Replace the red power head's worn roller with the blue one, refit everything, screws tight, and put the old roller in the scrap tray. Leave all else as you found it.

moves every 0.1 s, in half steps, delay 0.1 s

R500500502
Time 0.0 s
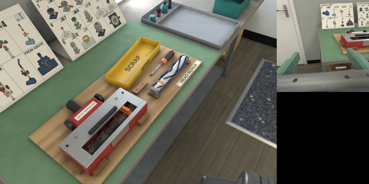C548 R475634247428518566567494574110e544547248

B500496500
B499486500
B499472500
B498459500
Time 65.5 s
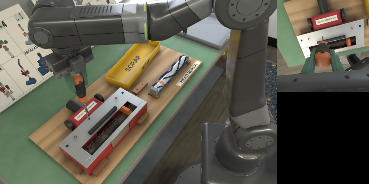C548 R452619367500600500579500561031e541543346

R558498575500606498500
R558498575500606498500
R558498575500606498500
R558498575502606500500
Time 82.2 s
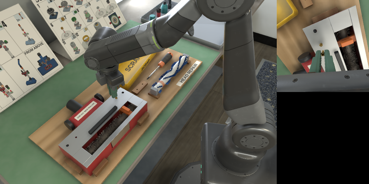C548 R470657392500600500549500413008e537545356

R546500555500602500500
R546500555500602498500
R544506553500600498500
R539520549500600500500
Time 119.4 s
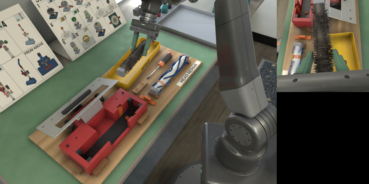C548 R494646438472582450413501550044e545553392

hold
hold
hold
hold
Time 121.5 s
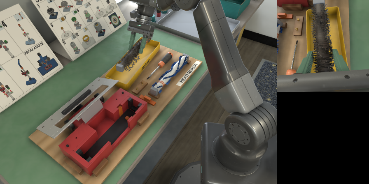C548 R489664460472582450413501549044e536572413

R502546498
R502532498
R502518498
hold
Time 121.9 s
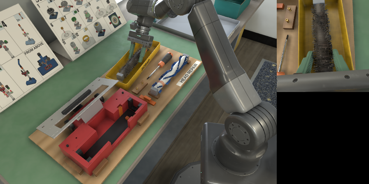C548 R489676461472582450413501549044e534577416

hold
R500500498502500500510
R500500498502500500508
R500500498500500500500
hold
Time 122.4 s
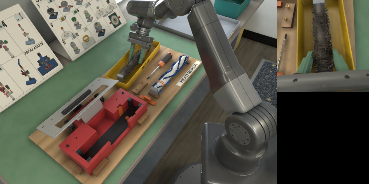C548 R489677461472582450413500549044e534577417

hold
hold
hold
hold
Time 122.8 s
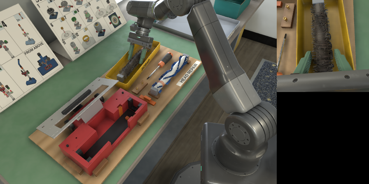C548 R488677461472582450413500549052e533577417

hold
R502474498
R505448494500494500500
R518434486502470500500
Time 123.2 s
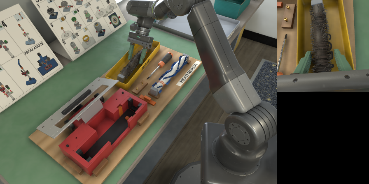C548 R489673461472582450413500549052e534575415

R533436475500444500500
R544450469500426500500
R550466467500416500507
R550472467500412500500
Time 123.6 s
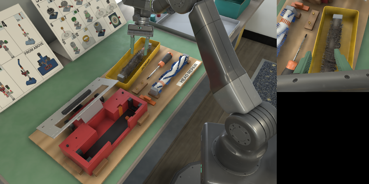C548 R495662457491582444401500515052e533573412

R550474469500412498500
R551474472500412498500
R549474473498412498500
R549472475500414500500
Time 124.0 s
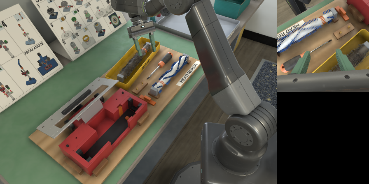C548 R505657451528582450412500452059e529569405

R547472477500414500500
R547472479500412498500
R542474481500412498500
R540474480500414500500
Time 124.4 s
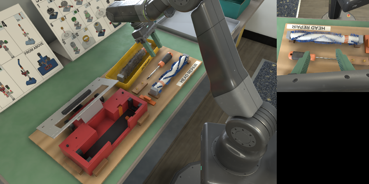C548 R515651446552582477460500408059e530560392

R538472480500414500500
R536472480502414500500
R532472479502414500500
R530474479500416500500
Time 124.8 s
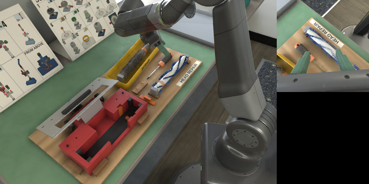C548 R523646442555582514524500403059e540548375

R528476479500420500500
R522480484500438500500
R513486487500458500500
R507494495500478500500
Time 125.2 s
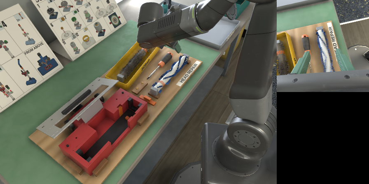C548 R529641438539582542573500432059e557539360

hold
hold
hold
hold
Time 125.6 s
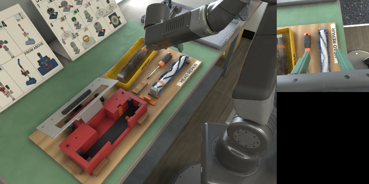C548 R530640438534582546580500440059e560538357

hold
hold
R500500500
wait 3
R500520498
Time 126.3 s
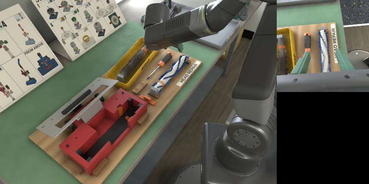C548 R530640438535582546580500439059e560538358

R500546498
R502576500
R502594500
R500598500
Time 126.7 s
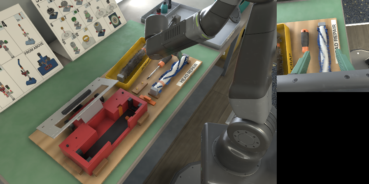C548 R530652438535582546579500439059e555540362

R500590498
R502572498
R502554498
R500542498
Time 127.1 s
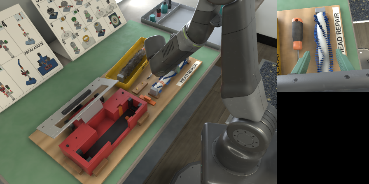C548 R530670438535582546579500439059e543546372

R500534498
R500518498
hold
hold
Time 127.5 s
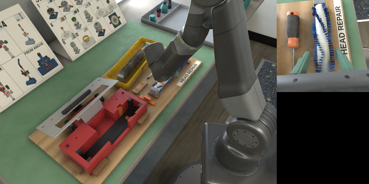C548 R530677438535582546580500439059e538549377

R502498498500500500460
R502500498500500500460
R500500498500500500460
R500498500
hold
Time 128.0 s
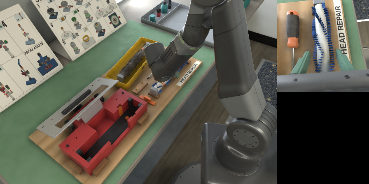C548 R530677438535582546580500439053e538549377

R502498498500500500460
R502498498500500500490
R500498498500500500490
R500498498500500500490
hold
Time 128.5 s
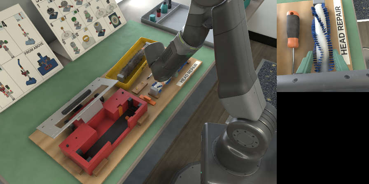C548 R530677438535582545580500439044e538549377

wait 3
R500476498
R500450498502504500500
R499428490502524500500
R496418479500548500500
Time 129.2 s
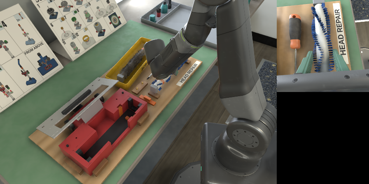C548 R530672438535582545579500439044e541547374

R493422473500566500500
R490432467500574500500
R484442462498578500500
R479452455498578498500
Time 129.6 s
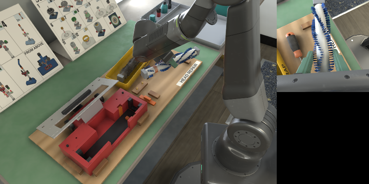C548 R528655433551582526545501411044e544544368

R470470448500578498500
R460486439500578500500
R457494435498580500500
R453498434498580500500
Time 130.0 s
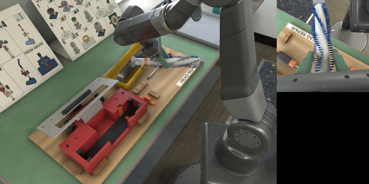C548 R522648422556582494488501401044e540547371

R451500434500578500500
R449500434500578500500
R449498434500580500500
R449498436498580500500
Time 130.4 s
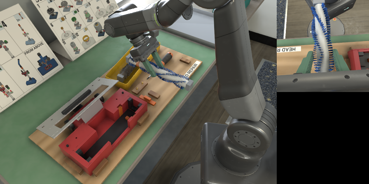C548 R511648408543582463435500424044e537548373

R447498438498580500500
R444500439500580500500
R444498441500578500500
R446498444500578500500
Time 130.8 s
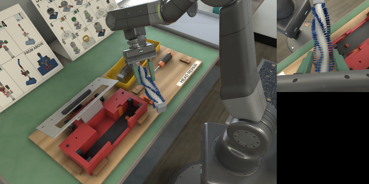C548 R499648395516582445404500473044e541546371

R446498446500580500500
R444498445500580502500
R439494437500574502500
R434488428500566500500
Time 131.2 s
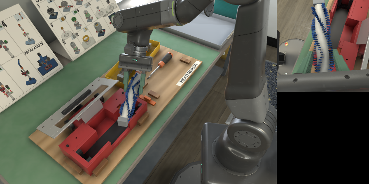C548 R487648383483582446405500531044e549542363

R432480422500544500500
R436474420498520500500
R451478436
R469486456500502502500
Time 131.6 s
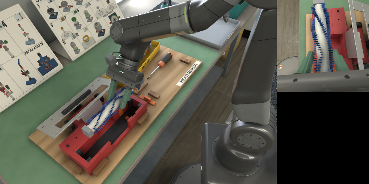C548 R472645367466582454420500560044e555539354

R486492478
hold
hold
hold
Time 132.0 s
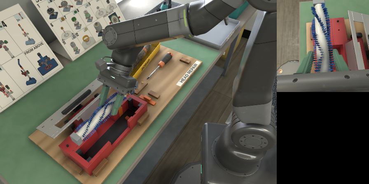C548 R468643361465582455420500561044e555539352

R500518500498500500500
R500540498498500502500
R498564498496500504500
R500576498496500504500
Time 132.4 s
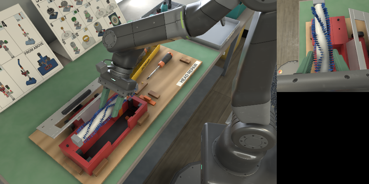C548 R468647361465581454420500561044e552540353

R500568500
R502548498498500502500
R502528500
R504516502
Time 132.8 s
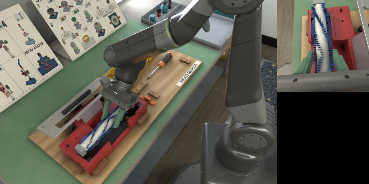C548 R467661360463579452420500561044e542543358

R506510503502500498500
R504508502504500496500
R502510500504500496500
R502516498504500496500
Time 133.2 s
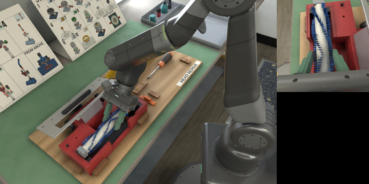C548 R468665361464581453420500561044e539544358

R502528498
R502538500
R502536500
R502524500
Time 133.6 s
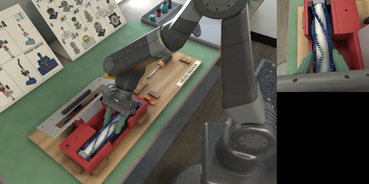C548 R468671361466582454420500561044e535546359

R502510498
R502502500
hold
hold
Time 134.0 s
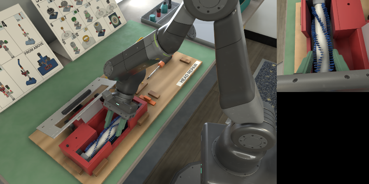C548 R468674361466582454420500561044e532548361

R500500498500500500510
R500500498500500500509
hold
hold
hold
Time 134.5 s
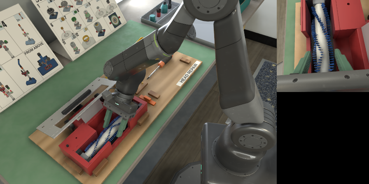C548 R468674361466582454421500561054e532548361

hold
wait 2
R502472500
R506446505500500500514
R524436523
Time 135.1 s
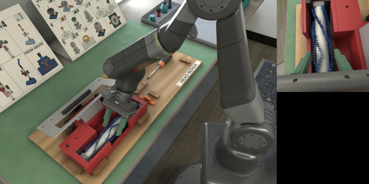C548 R468671361466582454420500561053e534547360

R543444549
R560466573
R573490589
R578500593
